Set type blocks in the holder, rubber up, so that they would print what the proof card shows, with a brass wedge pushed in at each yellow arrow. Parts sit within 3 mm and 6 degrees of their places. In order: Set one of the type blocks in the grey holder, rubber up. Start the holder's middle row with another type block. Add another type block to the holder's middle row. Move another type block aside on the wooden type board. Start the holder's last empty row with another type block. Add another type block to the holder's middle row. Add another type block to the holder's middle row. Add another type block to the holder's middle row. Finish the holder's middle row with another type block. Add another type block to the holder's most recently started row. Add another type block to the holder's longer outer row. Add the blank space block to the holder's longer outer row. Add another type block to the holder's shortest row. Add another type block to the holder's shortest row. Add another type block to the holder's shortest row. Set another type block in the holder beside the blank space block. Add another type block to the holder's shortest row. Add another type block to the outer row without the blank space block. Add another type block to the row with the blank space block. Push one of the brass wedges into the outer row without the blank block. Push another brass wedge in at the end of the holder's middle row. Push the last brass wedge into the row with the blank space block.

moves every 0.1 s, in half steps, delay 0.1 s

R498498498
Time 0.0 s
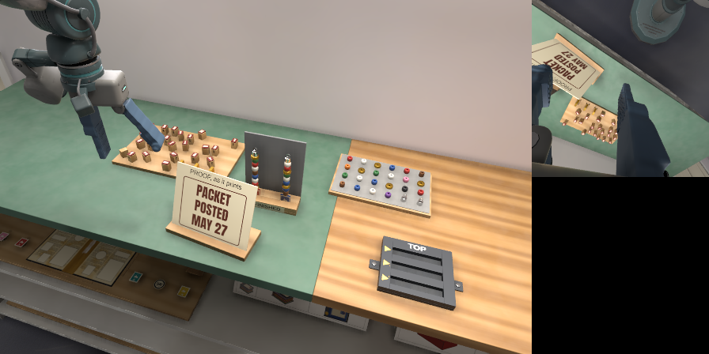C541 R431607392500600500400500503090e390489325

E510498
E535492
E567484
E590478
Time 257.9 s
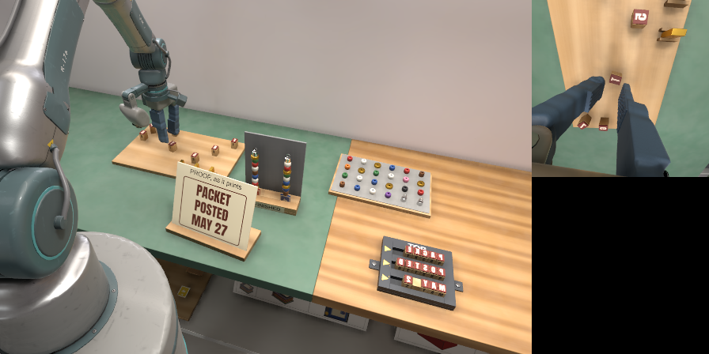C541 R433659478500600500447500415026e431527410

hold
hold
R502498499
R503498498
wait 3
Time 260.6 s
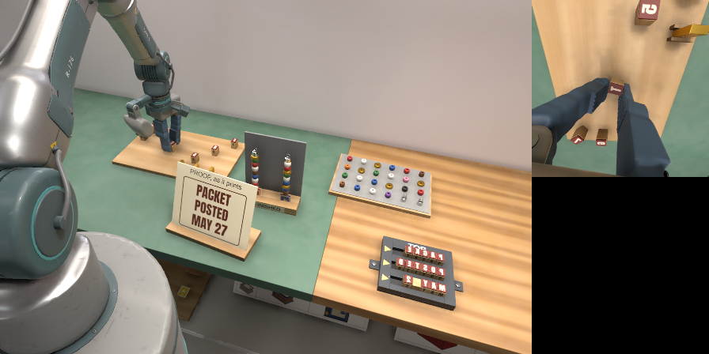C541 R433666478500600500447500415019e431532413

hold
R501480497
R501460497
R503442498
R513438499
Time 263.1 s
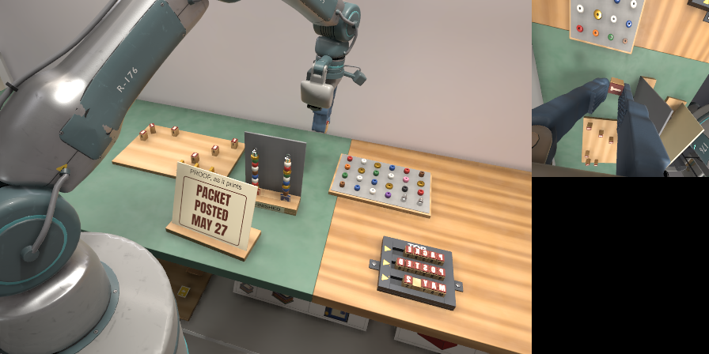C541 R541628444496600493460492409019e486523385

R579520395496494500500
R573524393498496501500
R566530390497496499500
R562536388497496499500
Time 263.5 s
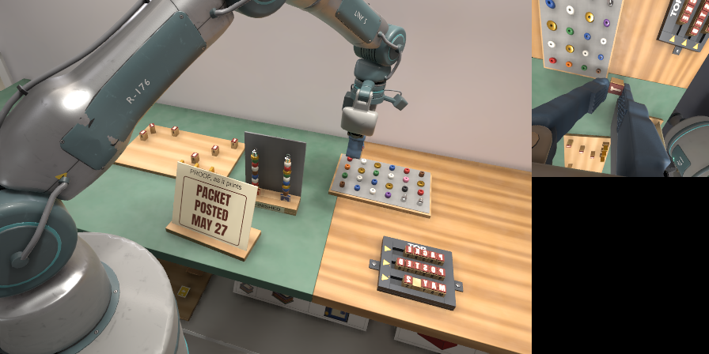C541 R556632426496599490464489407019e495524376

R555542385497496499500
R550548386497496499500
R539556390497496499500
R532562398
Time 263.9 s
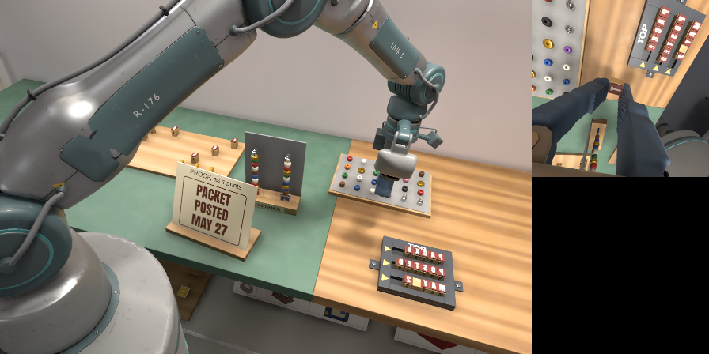C541 R571642400496599489467488406019e504526366

R521560419497498499500
R512556443
R503542472
R498530488
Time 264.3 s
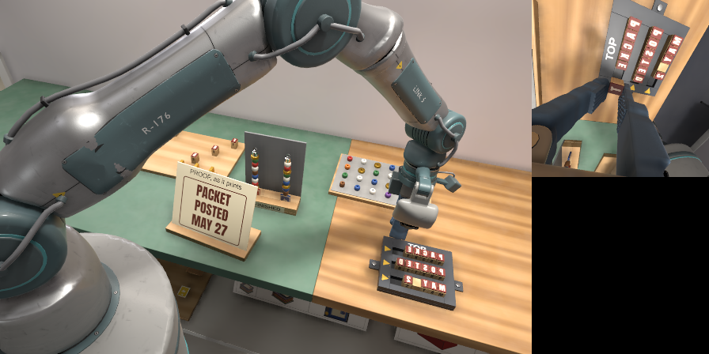C541 R576655382496599488468487406019e511532360

R497512497500500500500
hold
hold
hold
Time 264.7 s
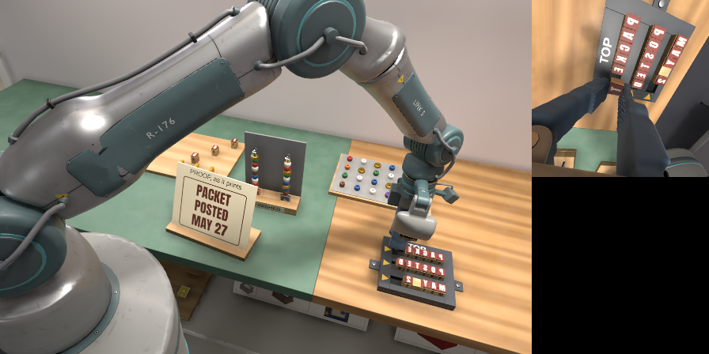C541 R576660381496599487468487406019e512534359

hold
hold
R496498499
hold
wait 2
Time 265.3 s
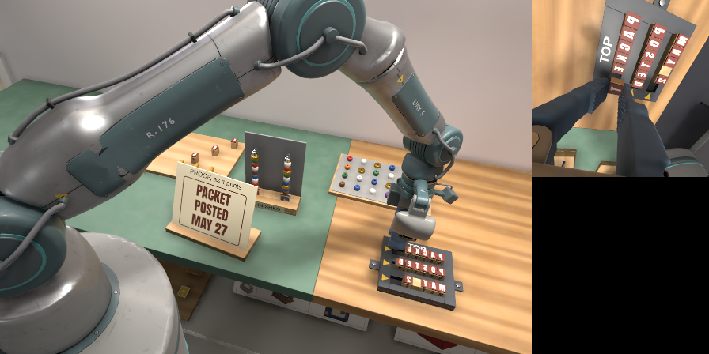C541 R576660381496599487468487406019e512534360

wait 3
R499504498496498499500
R501514497492498501500
R499518498
R499516498
R497510497
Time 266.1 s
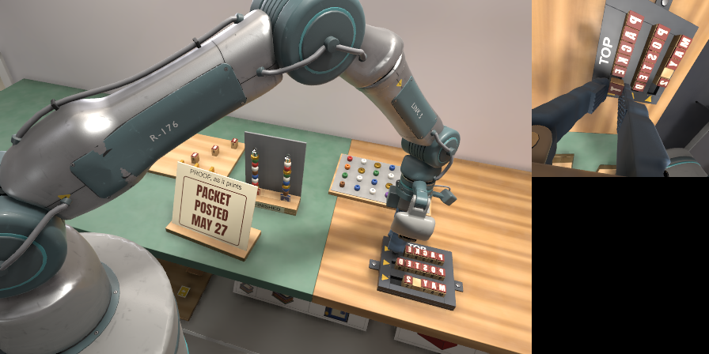C541 R576662381495599484469483406019e513537361

R497506497
R500502500
R500502500
R500502500508500498500
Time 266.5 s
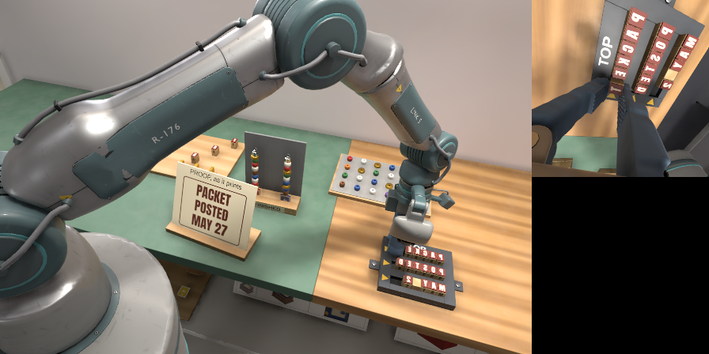C541 R577665381495599484469483406019e514539361

R499502498515500495500
R501502496517500494500
R501502496515500495500
R503500495511500496500
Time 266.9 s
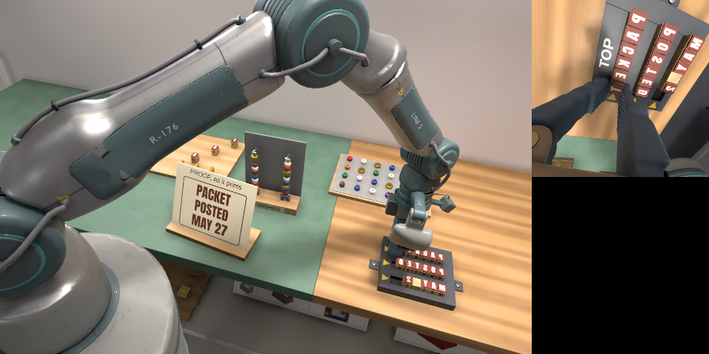C541 R577666381498600492469492405019e514537359

R504496494
hold
hold
hold
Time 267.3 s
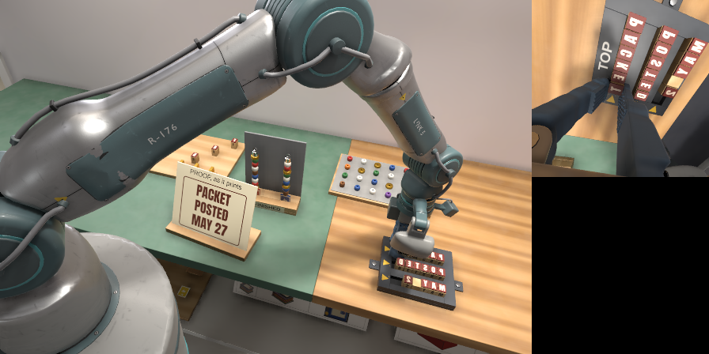C541 R578666381499600497469497405019e514536357

R499496498500500500510
R497496499500500500507
R497496497
hold
hold
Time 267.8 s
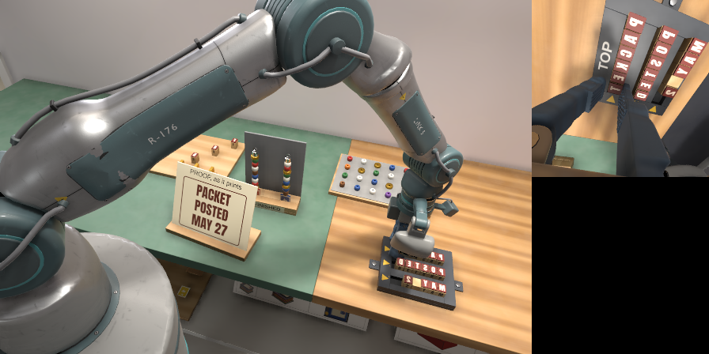C541 R578666381499600497469497405026e514536357

hold
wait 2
R497478497
R497460499
R495444512
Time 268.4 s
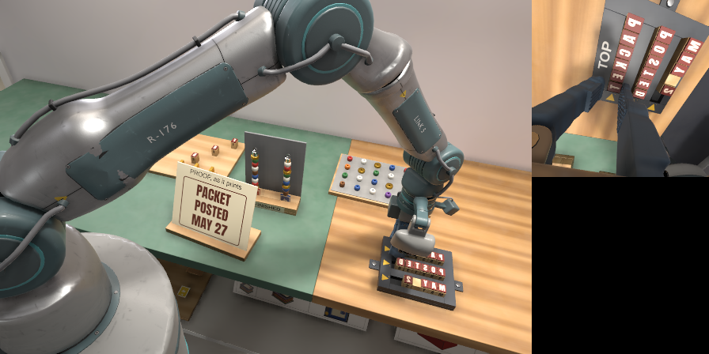C541 R578663380499600497469497405026e514535357

R490442535500498500500
R484436566500496500500
R475432594500494500500
R467434611502492499500
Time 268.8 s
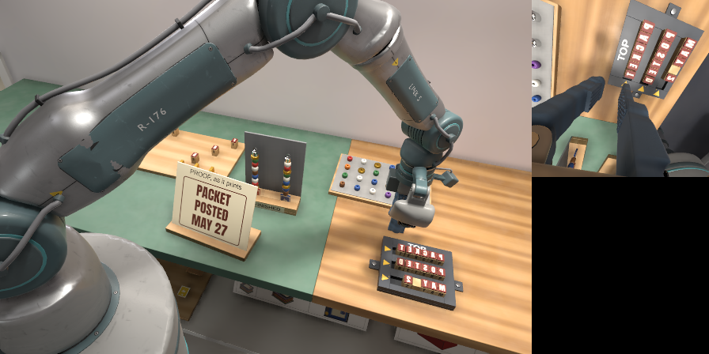C541 R576651390500600497471497404026e509528359

R461440616502492499500
R454448617502490499500
R446454616501490502500
R440458616500490502500
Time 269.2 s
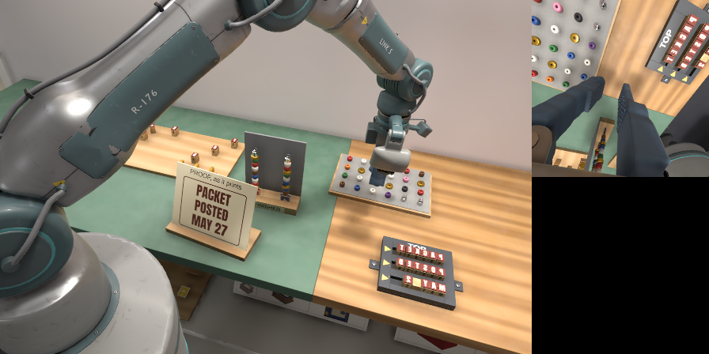C541 R567640415500600497477497403026e501525370

R436462615502488500500
R429468613502488500500
R424472609502488502500
R417476604502486502500
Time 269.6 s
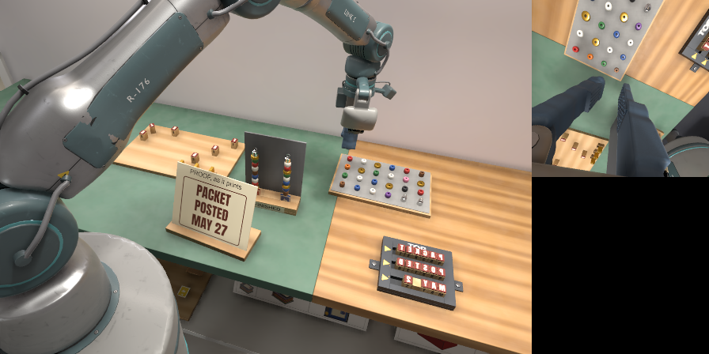C541 R554633439500600497485497401026e492525381

R413480601502486500500
R406484599502486500500
R402488595502486502500
R397492588502486502500
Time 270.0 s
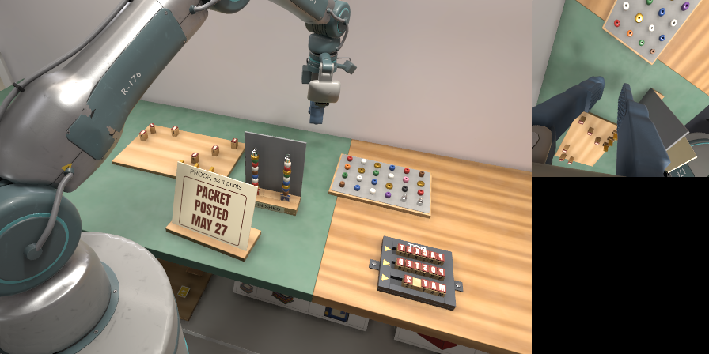C541 R535630461501600498495498400026e483527391

R393498584502486500500
R386502577502486500500
R383504574502486500500
R381508565502486500500
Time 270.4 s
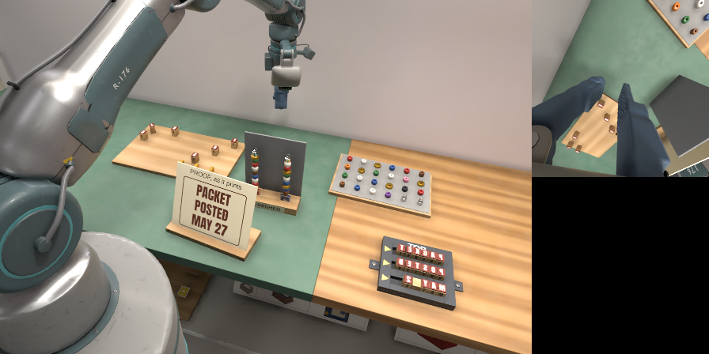C541 R513630479501600498505498400026e472530400

R378512560502486500500
R376514552502488502500
R373518547502488502500
R371522540502488500500
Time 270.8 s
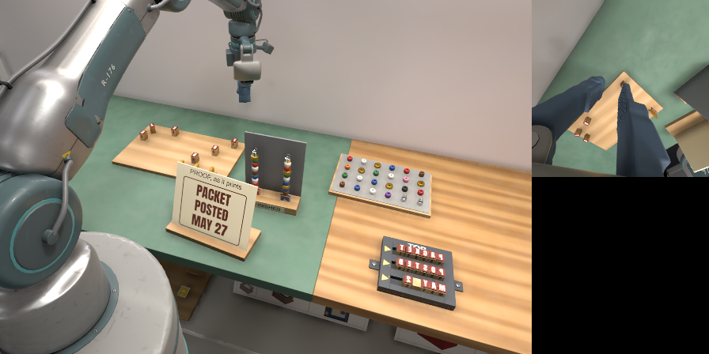C541 R487633492501600499515499401026e460533408

R369524535502488500500
R367528528502488502500
R368530523502488502500
R369534516502490500500
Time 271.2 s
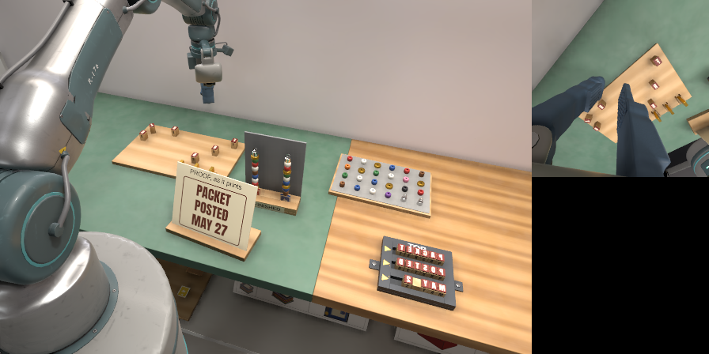C541 R463638499501600499522499403026e446536413

R369536510502492500500
R373542502502492501500
R380544498501492502500
R401546495499494502500
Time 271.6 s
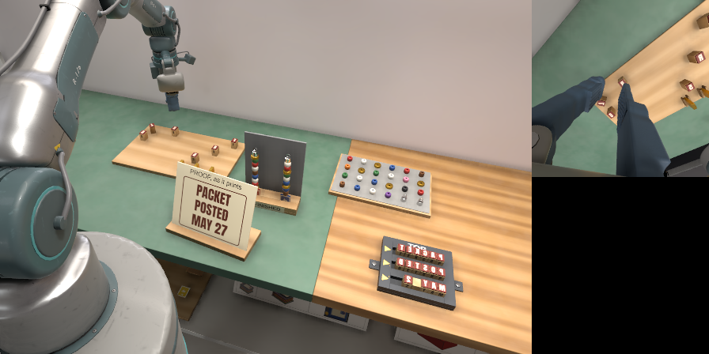C541 R436646502501600500529500404026e432539416

R427546493
R460538495502498501500
R485528495
R499512496
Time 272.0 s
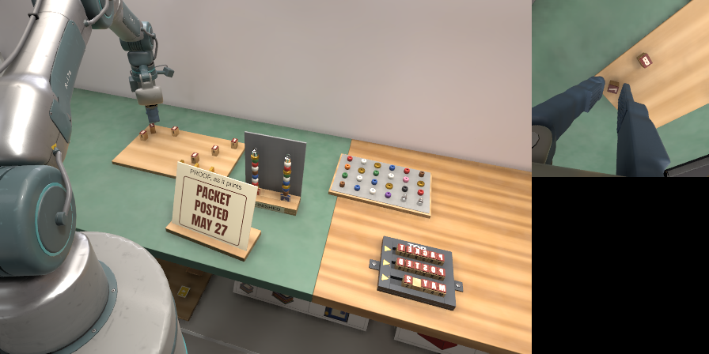C541 R420657501501600500532500405026e424545418

hold
hold
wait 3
R503498497
R505498498
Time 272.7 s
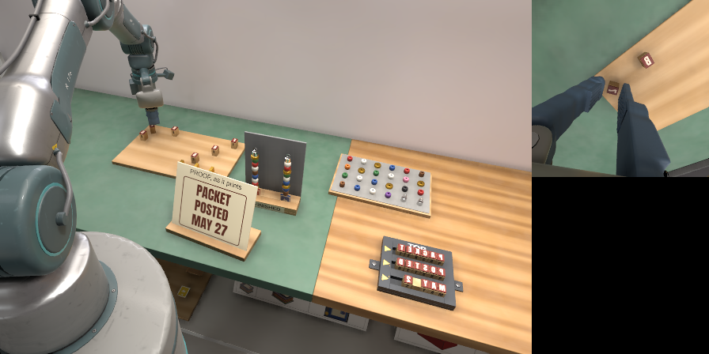C541 R420658501500600500532500405026e424545418

hold
hold
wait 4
R501506498
R501516498500502500500
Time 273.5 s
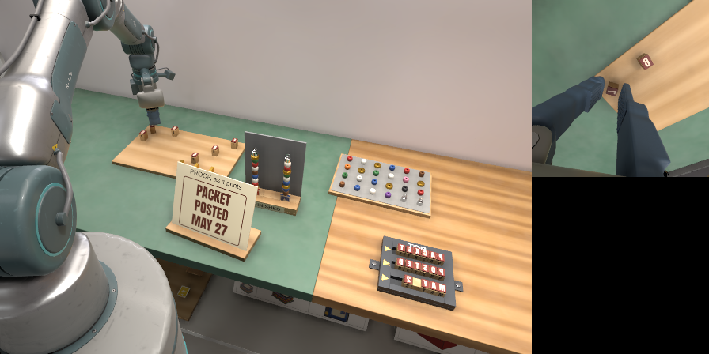C541 R420658501500600500532500405026e424545418

R501522498
R500520500
R500518500
R500518500
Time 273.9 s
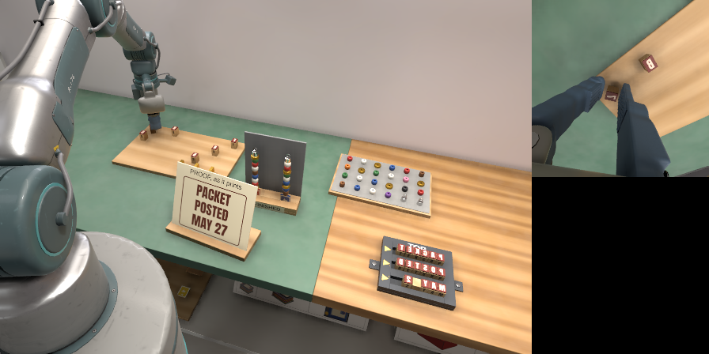C541 R420663501500600500531500405026e424549419

R499514497
R499508497
R501500498
hold
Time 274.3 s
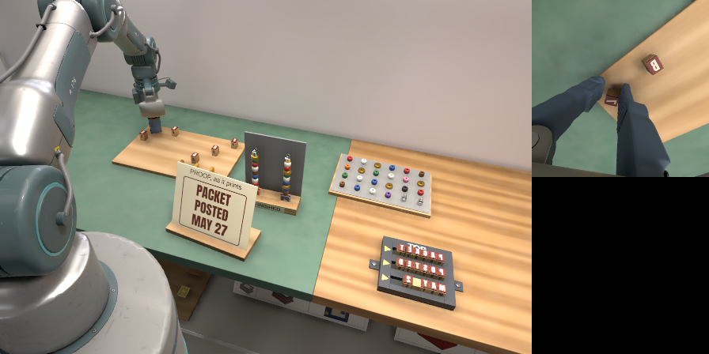C541 R420666501500600500531500405026e424551420

hold
hold
R501498498500500500489
hold
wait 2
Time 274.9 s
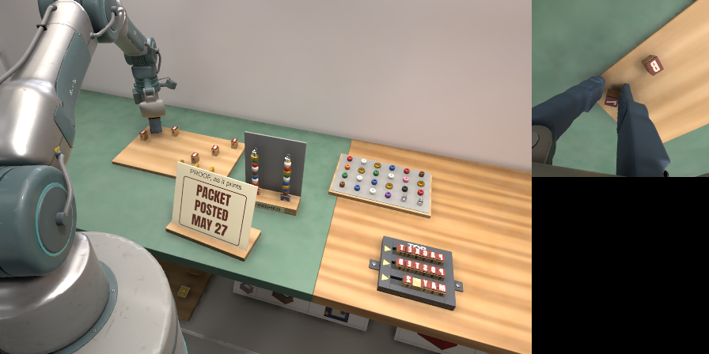C541 R420666502500600500531500405026e424552420

R499496496
hold
hold
hold
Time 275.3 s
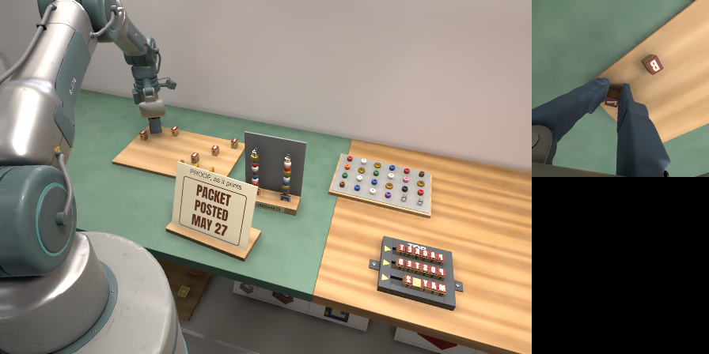C541 R420666501500600500531500405019e424551420

R501478498
R503460499
R507444498
R518446497
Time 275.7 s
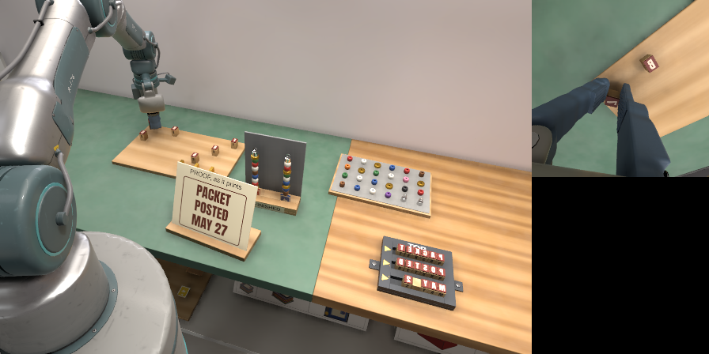C541 R420661502500600500531500405019e424549419

R545448498
R577454496
R606456493
R623460486
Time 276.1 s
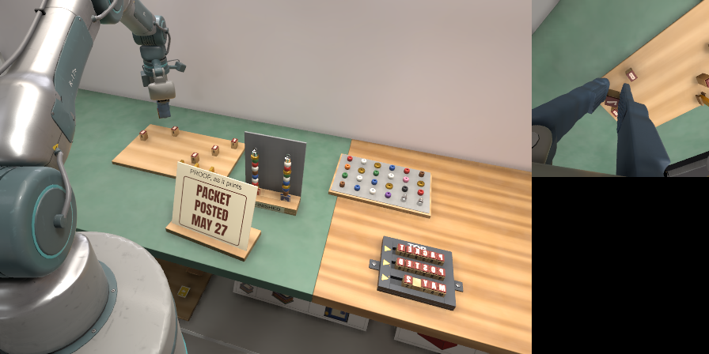C541 R432651501500600500531500405019e429542417

R631462480
R631466474
R628466469
R626470462498504499500
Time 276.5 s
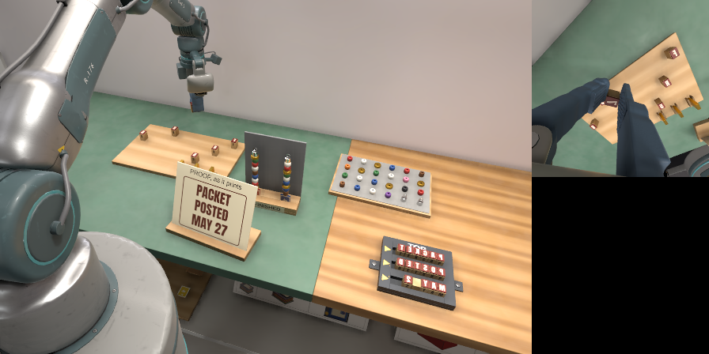C541 R459644497500600500531500405019e443537414

R624470457498522499500
R618474452498546499500
R606476452497564497500
R595478452496574497500
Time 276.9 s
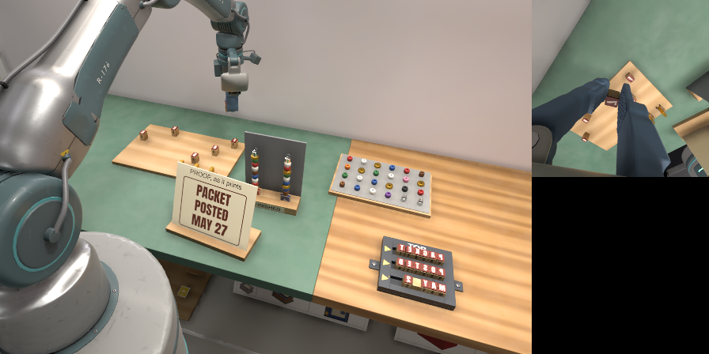C541 R485639488499600499509500400019e456532408

R581482457496578500500
R572484456496580500500
R565486456496580501500
R560486457496580500500
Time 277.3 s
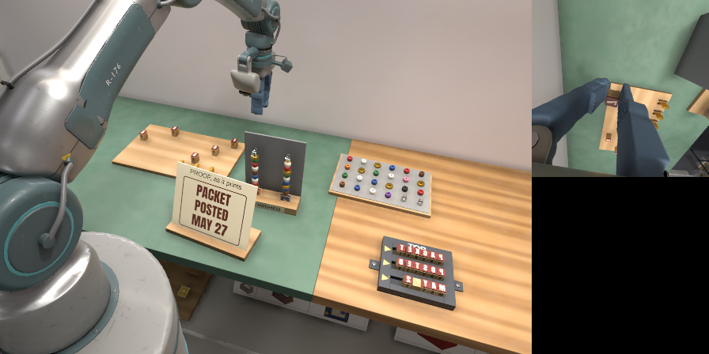C541 R502636479498600497454497411019e466530404

R557486459497580502500
R554488458498578501500
R552490458499578501500
R549492456497580501500
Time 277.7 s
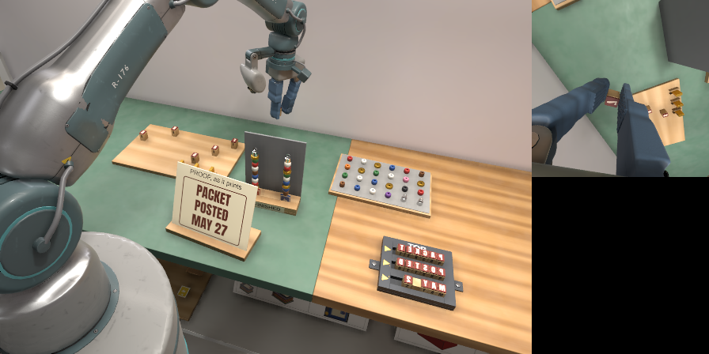C541 R513634472495600498417495445019e473528399

R548492456499580502500
R547490456499578502500
R545490454500578502500
R545494455500580502500
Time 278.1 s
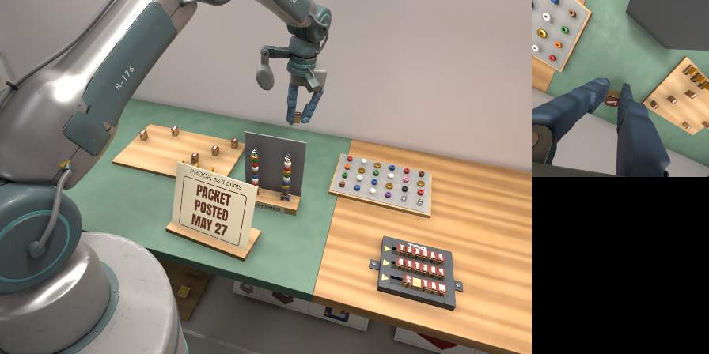C541 R525632462493600501400493506019e479526393

R544494452500580502500
R544494450501578502500
R544494447501578502500
R545496445503580501500
